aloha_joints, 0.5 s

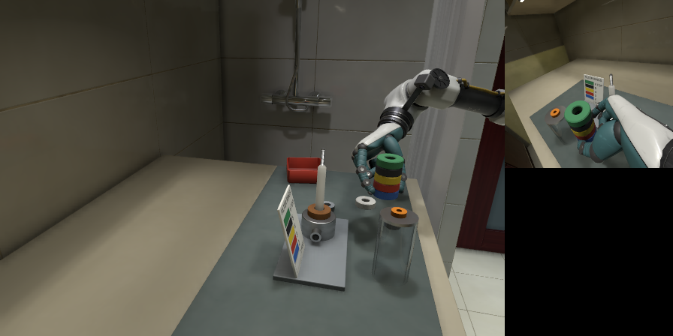R joints 5 42 103 82 -62 14, 465 -265 130, -8 73 -68, 99 10 0, 23, tips 15 21 124, 15 74 125, 6 45 63, -10 42 56, -22 42 51. Torso joints 448. Base. Camera 718 346 410, -2 -93 -37, -100 2 -1
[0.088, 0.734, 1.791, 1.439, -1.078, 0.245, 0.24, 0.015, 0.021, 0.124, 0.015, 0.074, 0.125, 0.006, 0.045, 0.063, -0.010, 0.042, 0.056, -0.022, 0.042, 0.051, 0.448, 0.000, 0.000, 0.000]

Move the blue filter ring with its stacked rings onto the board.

[0.059, 0.588, 1.587, 1.416, -1.046, -0.012, 0.08, 0.017, 0.042, 0.119, 0.017, 0.054, 0.120, 0.006, 0.044, 0.063, -0.010, 0.042, 0.056, -0.021, 0.042, 0.051, 0.448, 0.000, 0.000, 0.000]
